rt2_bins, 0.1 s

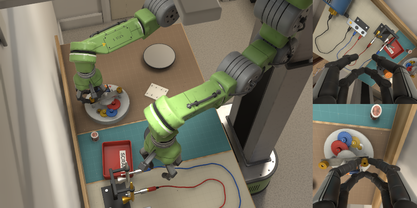R 601 2 83, 1 -8 -100, 99 12 0, 12, tips 18 -14 146, 18 14 146, -18 4 145, -18 -7 145. L 456 414 271, -1 -1 -100, 59 -81 0, 30, tips 19 23 146, 18 -23 146, -18 -5 145, -18 5 145. Base. Camera 616 910 1347, -15 -54 -83, -97 26 1

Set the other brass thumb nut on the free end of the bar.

0 127 128 128 128 128 117 254 128 128 128 128 128 128 128 128 128 128 128 128 128 128 128 128 128 128 193 128 128 128 128 128 128 128 128 128 128 128 128 128 128 128
